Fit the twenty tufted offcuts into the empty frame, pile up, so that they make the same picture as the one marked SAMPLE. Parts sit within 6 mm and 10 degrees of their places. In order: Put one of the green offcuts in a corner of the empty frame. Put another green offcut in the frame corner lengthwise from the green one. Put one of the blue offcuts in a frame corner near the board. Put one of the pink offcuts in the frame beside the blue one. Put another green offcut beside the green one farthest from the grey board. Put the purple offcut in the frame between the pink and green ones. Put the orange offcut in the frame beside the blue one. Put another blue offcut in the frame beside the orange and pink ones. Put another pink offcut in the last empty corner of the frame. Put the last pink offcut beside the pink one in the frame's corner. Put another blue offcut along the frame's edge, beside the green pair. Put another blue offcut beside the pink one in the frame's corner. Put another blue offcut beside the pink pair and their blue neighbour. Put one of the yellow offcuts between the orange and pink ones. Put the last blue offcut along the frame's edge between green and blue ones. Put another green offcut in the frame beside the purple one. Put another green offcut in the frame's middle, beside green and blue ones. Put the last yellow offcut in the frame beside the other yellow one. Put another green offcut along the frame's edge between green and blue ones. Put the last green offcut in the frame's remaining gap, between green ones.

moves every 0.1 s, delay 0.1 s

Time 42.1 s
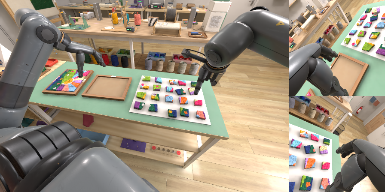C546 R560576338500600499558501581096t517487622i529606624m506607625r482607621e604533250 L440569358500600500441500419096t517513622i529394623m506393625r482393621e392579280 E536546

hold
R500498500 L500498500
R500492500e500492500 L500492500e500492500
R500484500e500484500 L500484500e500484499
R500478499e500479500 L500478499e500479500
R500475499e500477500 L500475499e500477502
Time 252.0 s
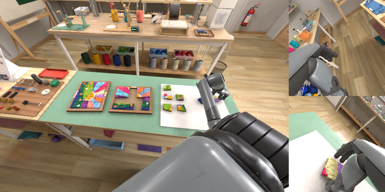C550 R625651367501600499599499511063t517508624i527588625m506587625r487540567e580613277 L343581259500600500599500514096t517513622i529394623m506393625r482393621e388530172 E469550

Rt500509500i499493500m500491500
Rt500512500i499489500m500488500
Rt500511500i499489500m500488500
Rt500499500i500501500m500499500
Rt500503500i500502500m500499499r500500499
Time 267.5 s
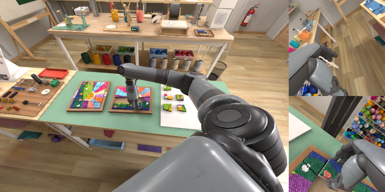C550 R489646350514599500499500400046t517515624i526579625m506578625r486543556e552580330 L343581259500600500599500514096t517513622i529394623m506393625r482393621e388530172 E469550

R499501499500500504500
R502502500501500511500
R504505499501500512500
R503508497
R501508497
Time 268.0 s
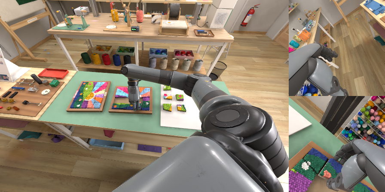C550 R489647350502600500499500400046t517515624i526579625m506578625r486543556e556581329 L343581259500600500599500514096t517513622i529394623m506393625r482393621e388530172 E469550

hold
hold
hold
hold
Rt500505500i500497500m500498500
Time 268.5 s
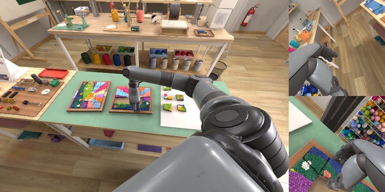C550 R489649349501600500499500400046t517515624i526579625m506578625r486543556e557582328 L343581259500600500599500514096t517513622i529394623m506393625r482393621e388530172 E469550

Rt501500500i500499500m500500501
R500500500499500500500t500499500i500501500m500501500
Rt500499500i500502500m500502500
R500499500t500498500i500503500m500503499
R500497500t500497500i500503500m500503500
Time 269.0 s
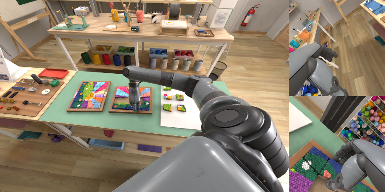C550 R489649349501600500499500400050t517513624i527580625m506579625r486543556e557582328 L343581259500600500599500514096t517513622i529394623m506393625r482393621e388530172 E469550

R501494499t500493500i501507500m500508500r500499504
R502490499r500498506
R507488500r500497507
R515487500r500499506
R526487499500501501500
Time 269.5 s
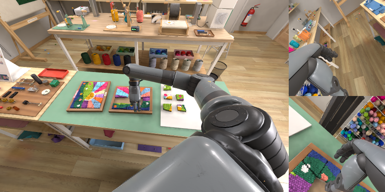C550 R490645349501600500499500400064t517507624i527587625m506587625r487541562e559581328 L343581259500600500599500514096t517513622i529394623m506393625r482393621e388530172 E469550

R536487499r500500503
R546491499499501500500
R552495499e540480488
R555499499500501500500
R555501499500502500500
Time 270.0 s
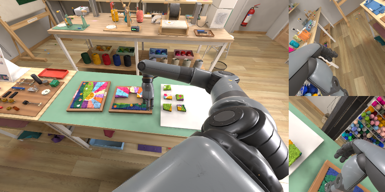C550 R512640348500600499498499400065t517506624i527588625m506588625r487540567e578573324 L343581259500600500599500514096t517513622i529394623m506393625r482393621e388530172 E469550

R555503498
R554504499499501499500
R555505499499501499500
R553506499500502500500
R547506499
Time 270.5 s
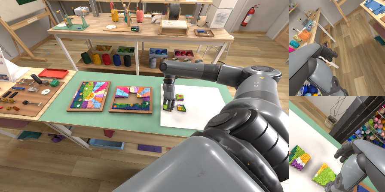C550 R542642348500600499495499400065t517506624i527588625m506588625r487540567e595561314 L343581259500600500599500514096t517513622i529394623m506393625r482393621e388530172 E469550

R540505499
R529505500
R519505500
R509503500
R503501500500501499500
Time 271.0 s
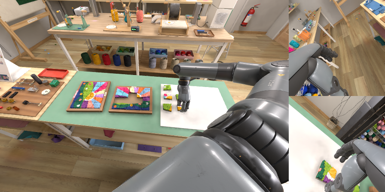C550 R562645347499600499494499400065t517506624i527588625m506588625r487540567e601554309 L343581259500600500599500514096t517513622i529394623m506393625r482393621e388530172 E469550

hold
hold
R499507501500501500500t500501500i500499500m500497500
R499513502500502500500i500501500m500499500
R499514501500502500500t500505500i500498500m500497500r500500498
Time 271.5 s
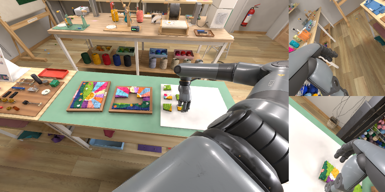C550 R563646348500600499492499400065t517506624i527588625m506587625r487540567e601555309 L343581259500600500599500514096t517513622i529394623m506393625r482393621e388530172 E469550

R500511501t500503500i500497500r500500501
R500507500i500499500r500501500
Ri500499500r500500501
Rt500501500m500499500
Rt500506500i500497500m500497500r500500498
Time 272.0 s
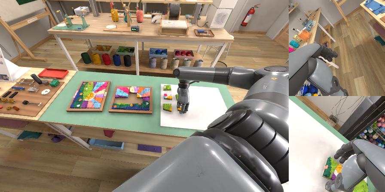C550 R562651348500600499490499400059t517509624i527586625m506584625r487540567e600559309 L343581259500600500599500514096t517513622i529394623m506393625r482393621e388530172 E469550

Rt500502500i500496500r500499500
Rt500507500i499491500m500493500r500500501
Rt500510500i499489500m500488500r500500501
Rt500510500i499489500m500489500
Rt500498500i500500499m500498500
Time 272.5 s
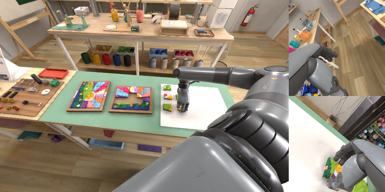C550 R562651348500600499490499400044t517516624i526577625m506576625r487540567e600558309 L343581259500600500599500514096t517513622i529394623m506393625r482393621e388530172 E469550

Rt500503499i500498499m500500499
Rt501509498i500497499m500498498r500500497
Rt501512498i500495499m500496498
R500499499r500500497
R500493499t501511499i499493499m500495499r500500497
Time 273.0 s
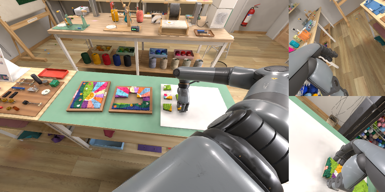C550 R562651348500600499490499400043t517516623i526576624m506575624r487540564e600558309 L343581259500600500599500514096t517513622i529394623m506393625r482393621e388530172 E469550

R499487500500501500500r500500497
R493485501500504500500r500500497
R485486503500509500500
R475487506500516500500r500500497
R465489508499523500500e495499506
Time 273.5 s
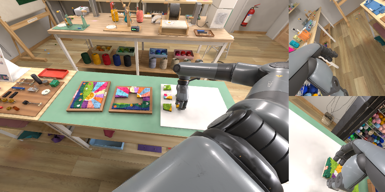C550 R558644349501600499480500402043t517516624i526576624m506575624r487540560e600555309 L343581259500600500599500514096t517513622i529394623m506393625r482393621e388530172 E469550

R455493509500529500500e494506506
R449497511500532500500r500501498e495511504
R447500511500534501500e494509506
R446500511500535501500e495507505
R446500511500535501500r500502499e495508504
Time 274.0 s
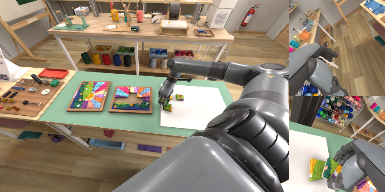C550 R531642354501600499429500429043t517516624i526576624m506575624r487541557e597558313 L343581259500600500599500514096t517513622i529394623m506393625r482393621e388530172 E469550

R445500511501535500500e494509504
R446500511501535500500e492508506
R447501511501534501500e491508507
R452502510501531501500e489512507
R459503508501526501500e489513506
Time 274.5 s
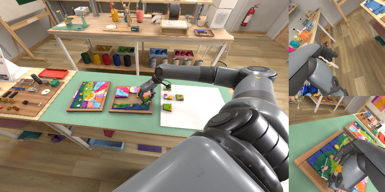C550 R502642360501600498401501487043t517516624i526576624m506575624r486543556e592563316 L343581259500600500599500514096t517513622i529394623m506393625r482393621e388530172 E469550

R470504505502518501500e490511505
R481505503502512501500
R490503502501506501500
hold
hold
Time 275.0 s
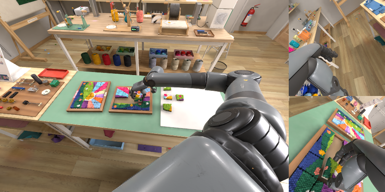C550 R490644363500600499401500513043t517516624i526576624m506575624r486543556e587569319 L343581259500600500599500514096t517513622i529394623m506393625r482393621e388530172 E469550

hold
hold
R502503498508501500500
R502505496514501500500
R501504495509500500500
R500504498503500500500
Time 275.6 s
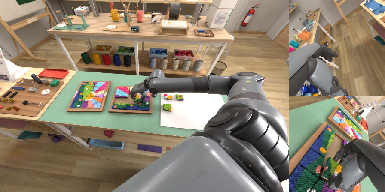C550 R491646362500599511401499513043t517516624i526576624m506575624r486543556e590570317 L343581259500600500599500514096t517513622i529394623m506393625r482393621e388530172 E469550

R500504498
R500502497499500500500
R500502500493500500500
R501503504488500499500
R502503504491500499500
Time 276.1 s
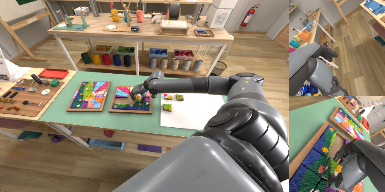C550 R491647362500600505401500514043t517516624i526576624m506575624r486543556e589571317 L343581259500600500599500514096t517513622i529394623m506393625r482393621e388530173 E469550

R502502502496500500500
hold
hold
R501500500
hold
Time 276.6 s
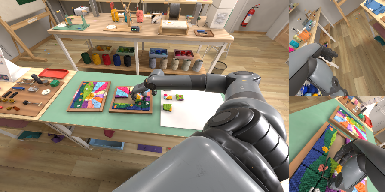C550 R491648362501600499401501513043t517516624i526576624m506575624r486543556e588570318 L343581259500600500599500514096t517513622i529394623m506393625r482393621e388530172 E469550

Rt500508499i500495500m500496499
Rt500503500i500498500m500499500
Rt500499500i500501500m500501500
Rt500498500m500501500
Rt500498500i500502500m500502500
Rt500497500i500502500m500502500
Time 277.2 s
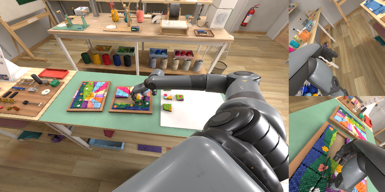C550 R491648362501600499401501513046t517515624i526578625m506577625r486543556e588570318 L343581259500600500599500514096t517513622i529394623m506393625r482393621e388530172 E469550

Rt500495500i501505500m500506500r500499502
Rt500490500i501510500m500511500r500499505
Rm500510500r500499505
Rr500499505
Rr500499505
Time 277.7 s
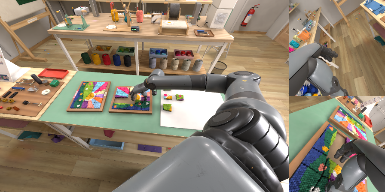C550 R492648362501600499401501513066t517505624i527588625m506588625r487542561e588570318 L343581259500600500599500514096t517513622i529394623m506393625r482393621e388530172 E469550

R500500500r500499505
hold
hold
hold
R500499500
R500497500
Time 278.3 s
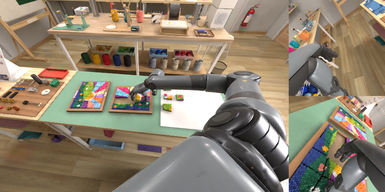C550 R492648362501600499401501513069t516504624i527589625m506589625r487541566e588570318 L343581259500600500599500514096t517513622i529394623m506393625r482393621e388530172 E469550

R500494500
R501490499500501500500
R505488498500505500500
R510487497500509500500
R517488496500516500500
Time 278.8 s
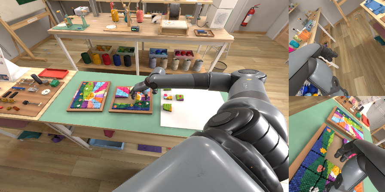C550 R493644362501600499402501519069t516504624i527589625m506589625r487541566e590568317 L343581259500600500599500514096t517513622i529394623m506393625r482393621e388530172 E469550

R524491494500523500500
R530495492500529500500
R534499490500532500500
R535500490500534501500
R536501490500535500500
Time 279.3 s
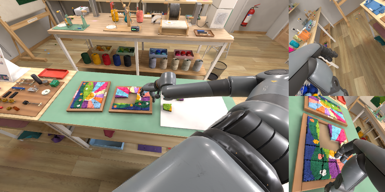C550 R508640358501600499423501564069t516504624i527589625m506589625r487541566e601560307 L343581259500600500599500514096t517513622i529394623m506393625r482393621e388530172 E469550

R536504491500536500500
R536506491500536500500
R537507491500536499500
R537507491500535499500e508511481
R533507492500531499500
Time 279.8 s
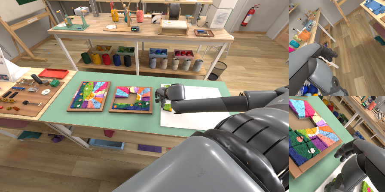C550 R528642353500600499481501598069t516504624i527589625m506589625r487541566e610562293 L343581259500600500599500514096t517513622i529394623m506393625r482393621e388530172 E469550

R527506494500526499500
R521506496500519499500
R514507496500513499500
R507504498
R502501500500502500500
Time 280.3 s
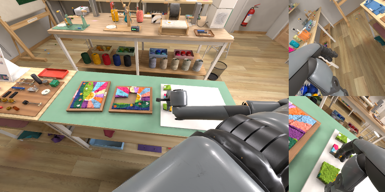C550 R539645350500600500518500598069t516504624i527589625m506589625r487541566e612567286 L343581259500600500599500514096t517513622i529394623m506393625r482393621e388530172 E469550

hold
hold
R500507499499499500500t500502500i500497500m500497500
R499513498i500499500m500499500
R499514498499499500500t501507500i500497500m500497500r500500499
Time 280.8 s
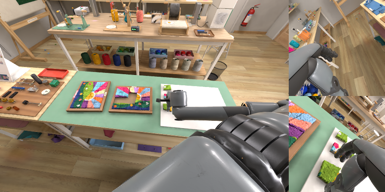C550 R540647350500600499518501598067t517505624i527588625m506588625r487541566e612568286 L343581259500600500599500514096t517513622i529394623m506393625r482393621e388530172 E469550

R499512499t501500500i500499500m500499500r500500501e498504502
Rt500504500i500497500m500497500r500499500e498502502
Rt500499500i500501500m500499500r500500501
Ri500501500m500501500
Ri500501500m500501500
Rt500502500i500497500m500497500
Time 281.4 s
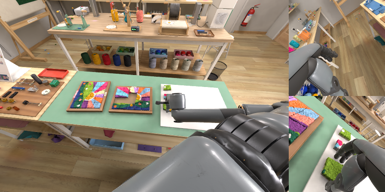C550 R539651349500600498518502598062t517508624i527587625m506586625r487540567e611571286 L343581259500600500599500514096t517513622i529394623m506393625r482393621e388530172 E469550

Rt500508500i499491500m500491500
Rt500511500i499488500m500488500
Rt500511500i499488500m500489500
Rt500498500i500495500m500500499
Rt500502500i500500499m500498499
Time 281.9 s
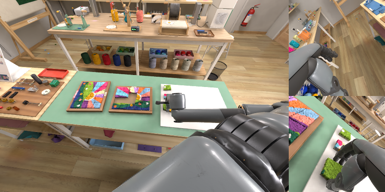C550 R539651349500600498518502598048t517513624i526576625m506578625r487541567e611571286 L343581259500600500599500514096t517513622i529394623m506393625r482393621e388530172 E469550

R500501500t500507499i500499499m500497499r500500498
Rt501512498i500498499m500495499r500500497
R501499500t501512499i500496500
R501493500i500495500m500493499r500500497
R499487500500499500500i500494500r500500497
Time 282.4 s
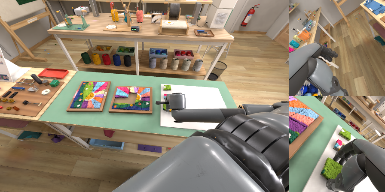C550 R539650349500600498518502598047t517514623i526577624m506579625r487541564e611571286 L343581259500600500599500514096t517513622i529394623m506393625r482393621e388530172 E469550

R494485501500495499500
R487486503501490499500t500511499r500500497
R478487505500483500500
R470489507500477501500e495489516
R463494509500470501500t501512499r500501497e492492520
